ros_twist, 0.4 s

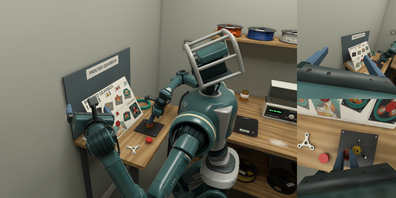R 364 -123 894, 37 13 -92, 34 -94 0, 17. L 372 421 1271, 72 -69 -7, -68 -69 -24, 110. Base. Camera -56 929 1653, 34 -82 -47, -92 -39 3

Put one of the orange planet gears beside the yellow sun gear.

right_twist: {linear: {x: 0.001, y: -0.001, z: -0.024}, angular: {x: 0.00, y: 0.00, z: 0.00}}
right_gripper: {position: 0.000}
left_twist: {linear: {x: 0.000, y: 0.000, z: 0.000}, angular: {x: 0.00, y: 0.00, z: 0.00}}
left_gripper: {position: 0.110}
cmd_vel: {linear: {x: 0.000, y: 0.000}, angular: {z: 0.000}}
